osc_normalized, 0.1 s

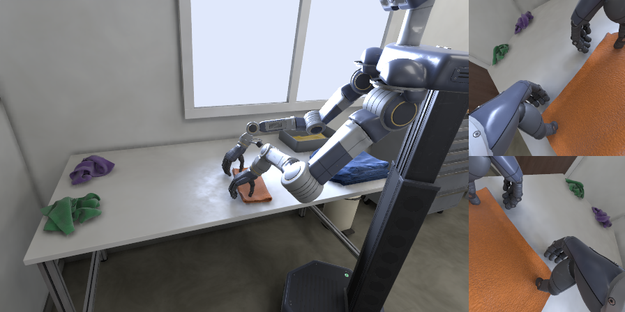R 590 -119 825, -4 -4 -100, 68 73 -6, 48, tips 15 15 124, 21 78 125, 4 78 125, -13 79 122, -28 81 109. L 501 51 827, -6 -1 -100, -99 -15 6, 47, tips 15 -16 124, 21 -78 125, 4 -78 125, -12 -79 121, -28 -81 110. Base. Camera 285 961 1491, 25 -85 -46, -95 -30 4

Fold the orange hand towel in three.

[-0.001, 0.003, -0.011, 0.000, 0.000, 0.000, 0.00, 0.000, 0.000, 0.000, 0.000, 0.000, 0.000, 0.000, 0.000, 0.000, 0.000, 0.000, 0.000, 0.000, 0.000, 0.000, -0.003, 0.003, -0.011, 0.000, 0.000, 0.000, 0.01, 0.000, 0.000, 0.000, 0.000, 0.000, 0.000, 0.000, 0.000, 0.000, 0.000, 0.000, 0.000, 0.000, 0.000, 0.000, 0.000, 0.000, 0.000]
